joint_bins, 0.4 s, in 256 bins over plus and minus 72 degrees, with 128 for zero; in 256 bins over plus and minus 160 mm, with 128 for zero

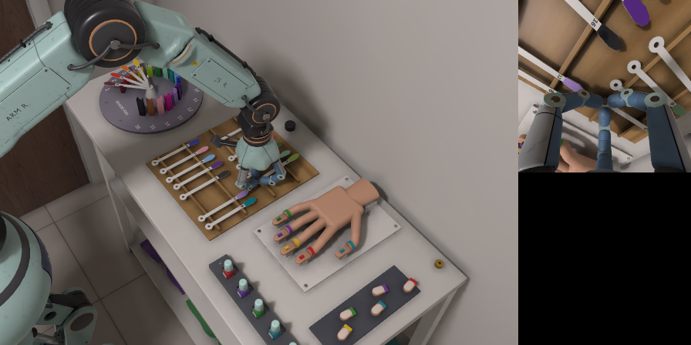R joints 10 46 88 2 38 -25, 539 -102 820, 1 0 -100, 98 22 1, 10, tips 0 -12 132, 12 7 133, -11 7 133. Torso joints 281. Base. Camera 78 -766 1829, 37 52 -77, 82 -57 0

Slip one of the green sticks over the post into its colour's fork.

120 114 134 125 136 126 0 128 128 128 128 128 128 128 128 128 128 128 128 128
